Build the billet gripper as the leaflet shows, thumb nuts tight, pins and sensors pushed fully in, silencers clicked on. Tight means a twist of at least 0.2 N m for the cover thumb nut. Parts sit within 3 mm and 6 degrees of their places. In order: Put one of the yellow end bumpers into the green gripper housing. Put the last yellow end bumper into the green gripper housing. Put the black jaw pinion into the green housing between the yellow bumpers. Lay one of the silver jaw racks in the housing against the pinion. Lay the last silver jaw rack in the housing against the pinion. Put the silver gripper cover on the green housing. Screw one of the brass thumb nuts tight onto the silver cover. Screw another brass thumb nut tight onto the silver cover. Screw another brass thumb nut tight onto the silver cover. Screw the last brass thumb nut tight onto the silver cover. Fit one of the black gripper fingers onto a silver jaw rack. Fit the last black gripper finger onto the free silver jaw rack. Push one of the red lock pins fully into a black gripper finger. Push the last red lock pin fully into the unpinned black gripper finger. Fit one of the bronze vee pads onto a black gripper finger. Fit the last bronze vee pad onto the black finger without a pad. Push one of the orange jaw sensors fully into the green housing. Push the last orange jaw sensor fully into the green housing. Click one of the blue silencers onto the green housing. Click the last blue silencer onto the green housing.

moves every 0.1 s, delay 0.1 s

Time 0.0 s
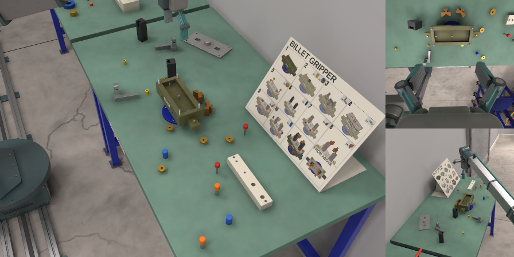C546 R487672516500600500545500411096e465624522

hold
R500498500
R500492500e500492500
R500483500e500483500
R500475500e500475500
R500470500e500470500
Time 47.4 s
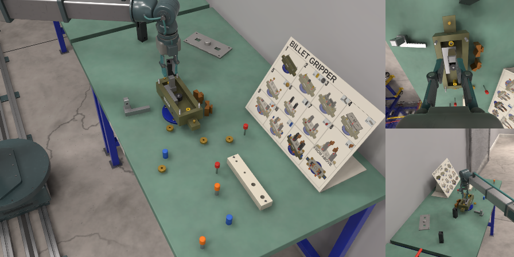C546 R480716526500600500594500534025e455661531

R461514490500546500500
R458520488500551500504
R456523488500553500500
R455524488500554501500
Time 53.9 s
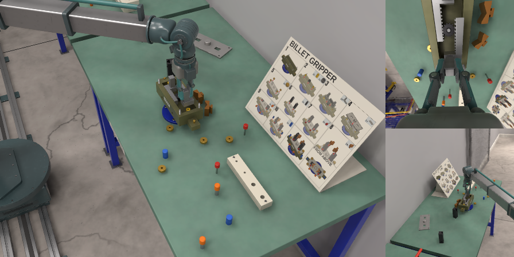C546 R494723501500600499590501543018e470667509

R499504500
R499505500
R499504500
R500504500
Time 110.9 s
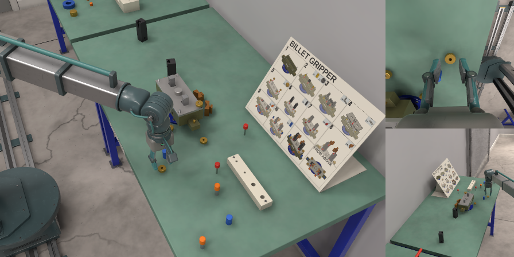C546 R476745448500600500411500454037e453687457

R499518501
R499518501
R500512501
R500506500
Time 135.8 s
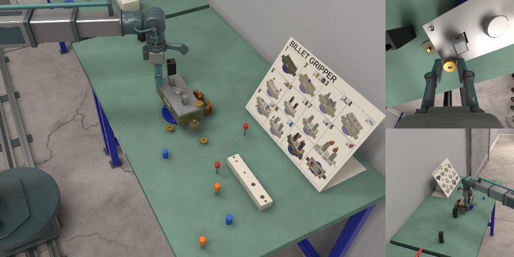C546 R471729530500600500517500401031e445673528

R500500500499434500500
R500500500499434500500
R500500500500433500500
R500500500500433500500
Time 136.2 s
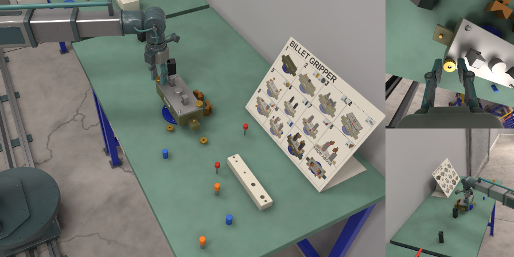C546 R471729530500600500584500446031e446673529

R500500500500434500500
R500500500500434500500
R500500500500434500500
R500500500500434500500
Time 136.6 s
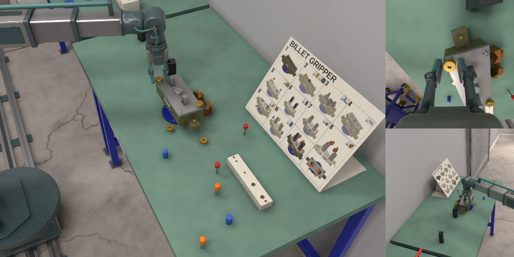C546 R471729530500600500597500526031e446673529

R500500500500434500500
R500500500500435500500
R500500500500445500500
R500500500500460500483
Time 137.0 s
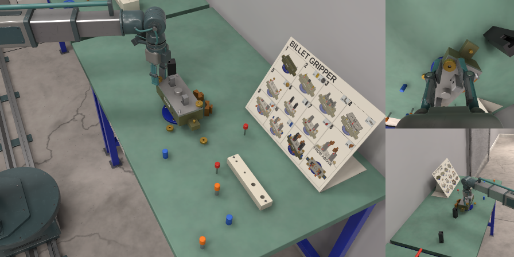C546 R471729530500600500547500588031e446673529

R500500500500487500500
R500500500500513500500
R500500500500538500500
R500500500500555500500
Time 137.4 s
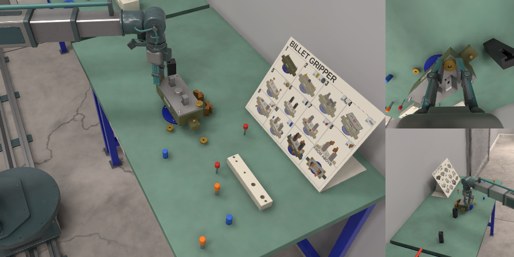C546 R471729530500600500538500593024e446673529

R500500500500563500500
R500500500500566500500
R500500500500566500500
R500500500500566500500
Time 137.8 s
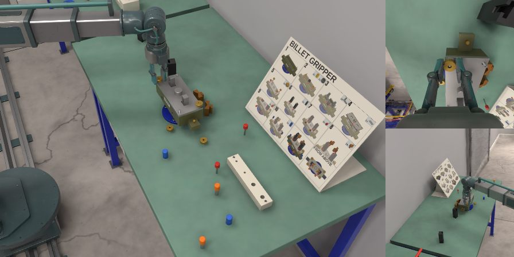C546 R470729530500600500587500549023e446673529

R500500500500566500500
R500500501500567500500
R500500501500567500500
R500500501500566500500
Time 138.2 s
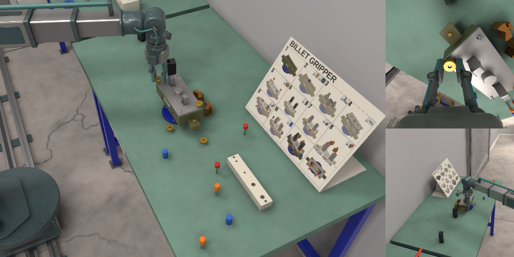C546 R470729530500600500591500459023e446673528

R501500500500566500500
R501500500500566500500
R501500500500567500500
R501500500500567500500
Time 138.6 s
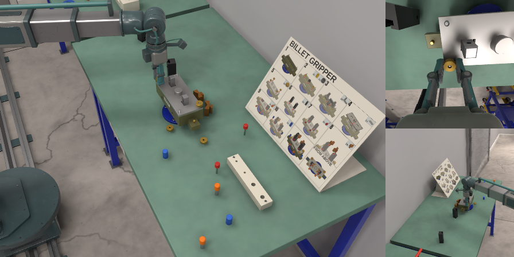C546 R470729530500600500532500405023e446673528

R501500500500566500500
R501500500500566500500
R501500500500566500500
R501500500500567500500
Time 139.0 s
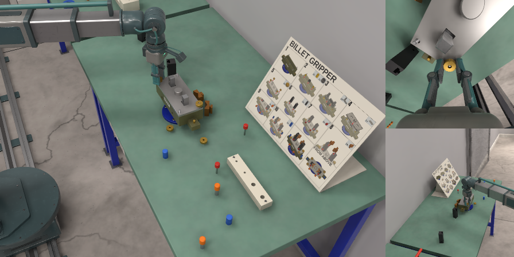C546 R470729530500600500461500408023e445673528

R501500500500567500500
R501500500500566500500
R501500500500566500500
R500500500500566500500
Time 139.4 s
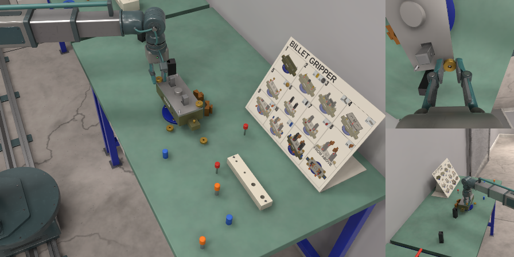C546 R470729530500600500403500477023e445673528

R500500500500566500500
R500500500500566500500
R500500500500567500500
R500500500500565501500
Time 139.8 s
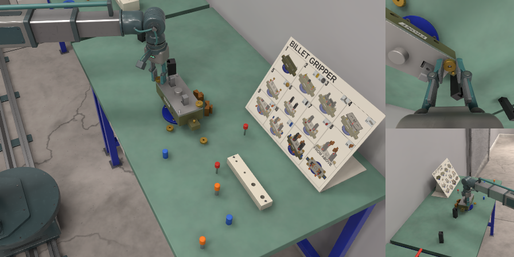C546 R470729530500600500417500556023e445673528

R500500500500555501500
R500500500500542500500
R500500500500525500500
hold
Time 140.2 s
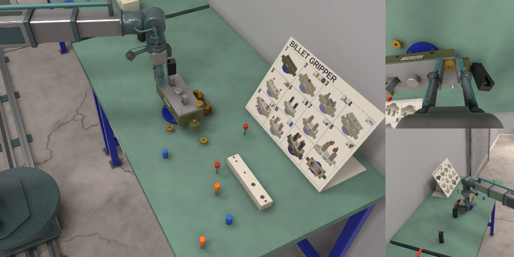C546 R471729530500600500468500595023e446673529

hold
hold
hold
R500500500500488500510
R500500500500475500508
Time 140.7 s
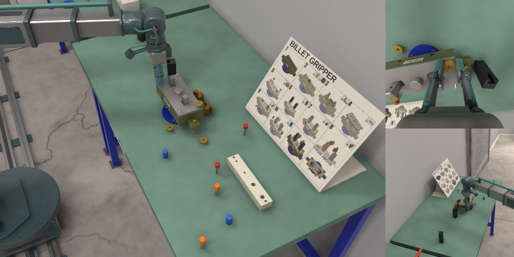C546 R471729530500600500473500596023e446673529

R500500500500457500500
R500500500500444500500
R500500500500436500500
R500500500500433500500
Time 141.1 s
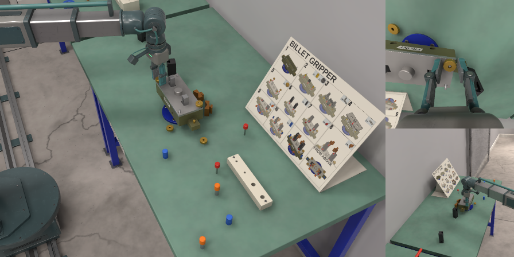C546 R471729530500600500433500574032e446673529

R500500500500433500500
R500500500500433500500
R500500500500433500500
R500500500500433500500
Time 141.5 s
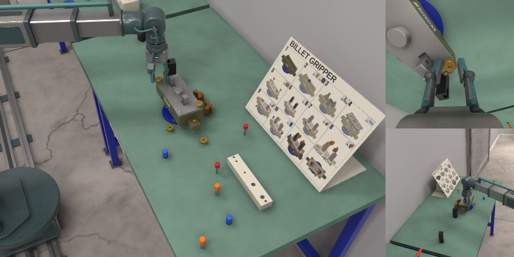C546 R471729530500600500400500500032e445673529

R500500500500433500500
R500500500500433500500
R500500500500433500500
R500500500500433500500
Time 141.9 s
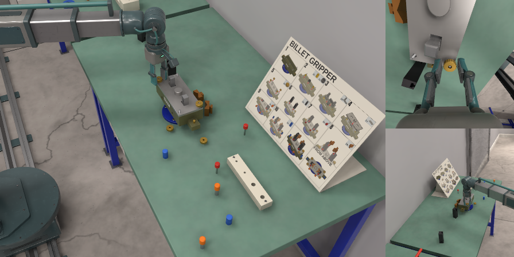C546 R471729530500600500433500426032e445673529

R500500500500432500500
R500500500500432500500
R500500500500433500500
R500500500500433500500
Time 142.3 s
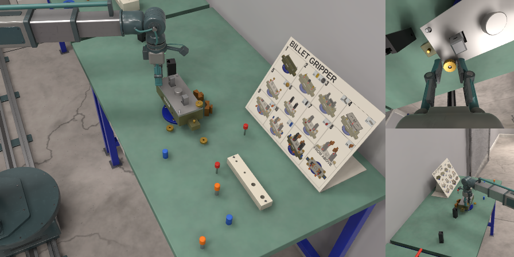C546 R471729530500600500511500401032e446673528

R500500500500433500500
R500500500500433500500
R500500500500433500500
R500500500500435500500
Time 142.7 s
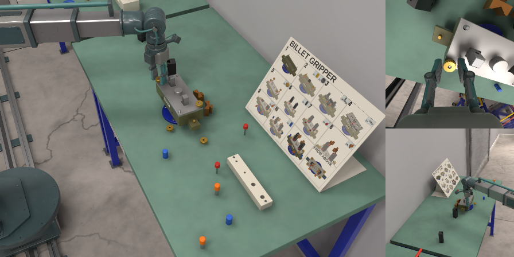C546 R471729530500600500581500442032e446673528

R500500500500444500500
R500500500500459500469
R500500500500486500500
R500500500500513500500
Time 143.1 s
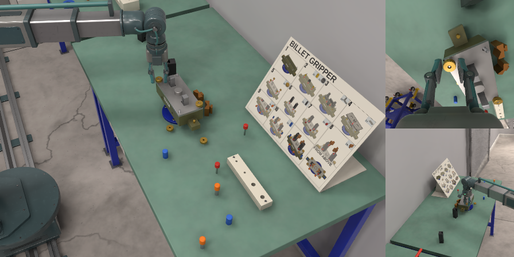C546 R471729530500600500600500509031e446673529

R500500500500538499500
R500500500500555499500
R500500500500563500500
R500500500500566500500
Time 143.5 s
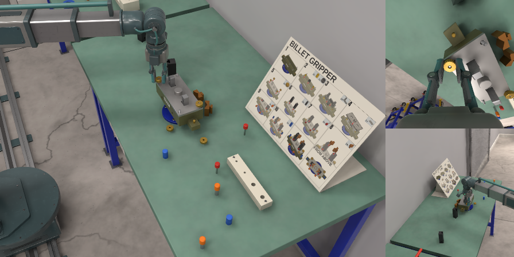C546 R470729530500600500597500475023e445673528

R500500500500566500500
R500500500500566500500
R500500500500566500500
R500500500500566500500
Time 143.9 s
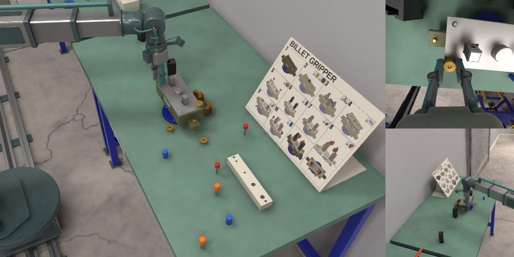C546 R470729530500600500547500412023e445673528

R500500500500566500500
R500500500500566500500
R500500500500566500500
R500500500500566500500
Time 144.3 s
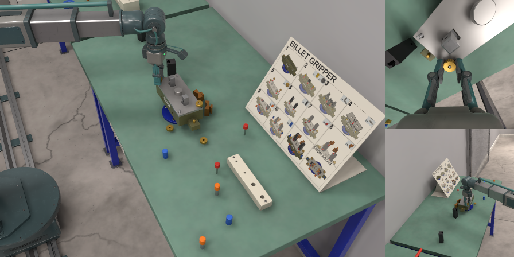C546 R470729530500600500477500403023e445673529

R500500500500566500500
R500500500500567500500
R500500500500567500500
R500500500500488500500
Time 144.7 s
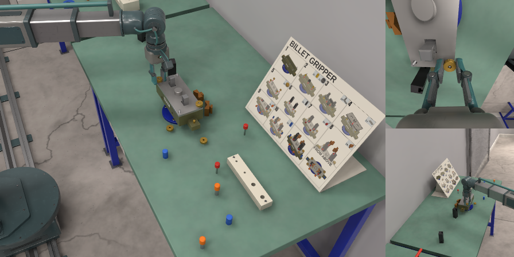C546 R470729530500600500409500460024e445673529

hold
hold
hold
hold
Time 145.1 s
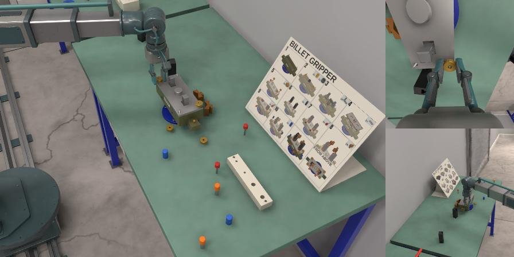C546 R470730530500600500412500453023e445673529

R500500500500515500500
R500500500500529500500
R500500500500531500500
R500500500500523500500
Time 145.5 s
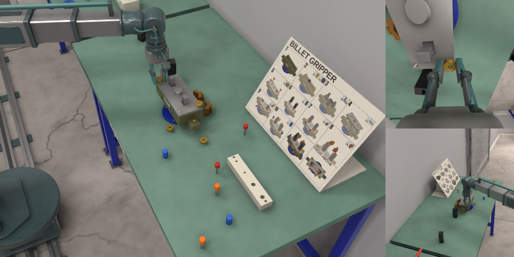C546 R470730530500600500407500464023e445673529

R500500500500517500500
R500500500500515500500
R500500500500514500500
R500500500500514500500
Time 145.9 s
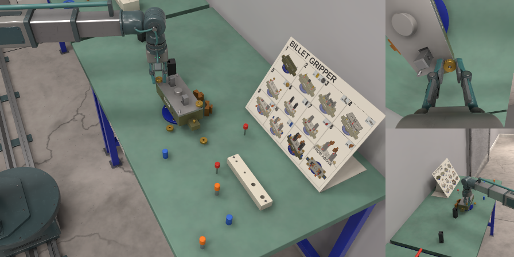C546 R470730530500600500401500488023e445673529

R500500500500514500500
R500500500500514500500
R500500500500514500500
R500500500500514500500
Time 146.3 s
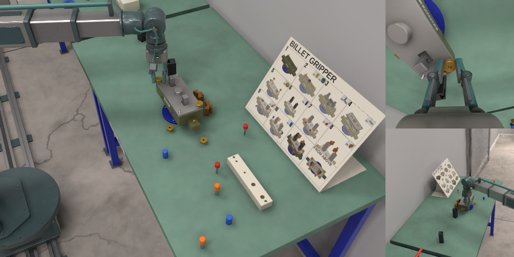C546 R470730530500600500400500505024e446673529

R500500500500514500500
R500500500500514500500
R500500500500513500500
R500500500500513500500
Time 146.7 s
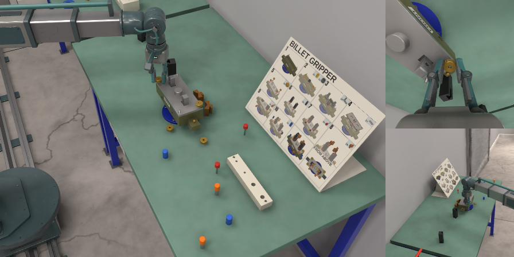C546 R470730530500600500402500522024e446673529

R500500500500513500500
R500499500500513500500
R500499500500509500500
hold
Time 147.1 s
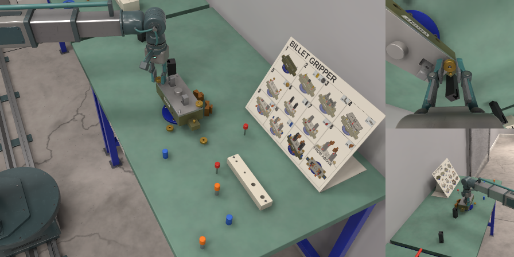C546 R470730530500600500407500537023e446673529

hold
hold
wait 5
R500499500500500500510
R500499500500500500508
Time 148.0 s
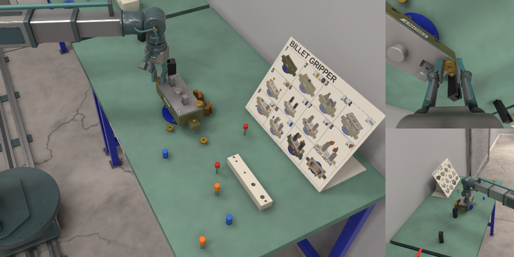C546 R470730530500600500409500541023e446673529

hold
hold
hold
hold
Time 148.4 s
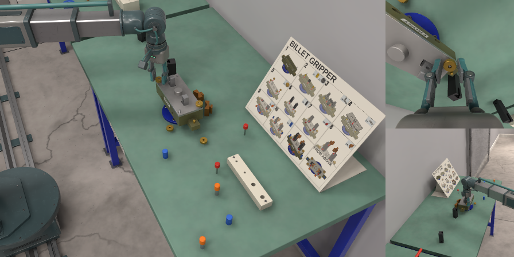C546 R470729530500600500409500541031e446673529

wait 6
R500495500
R500487500
R500475500500499500500
R501466498500497500500
R504464494500489500500
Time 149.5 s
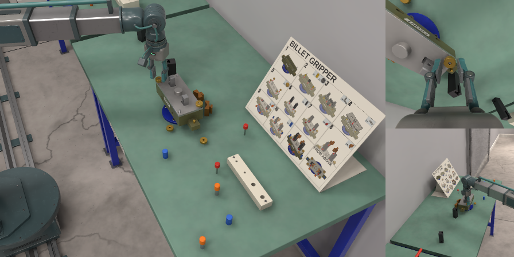C546 R470726530500600500409500541031e446669529

R508468490500479500500
R513479484500466500500
R516490478500456500503
R519498474500449500500
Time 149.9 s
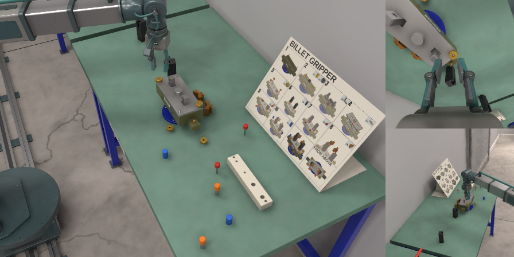C546 R472714527500600500403500524031e448659526

R520501473500445500500
R521502473500443500500
R521503473500443500500
R521503472500443500500
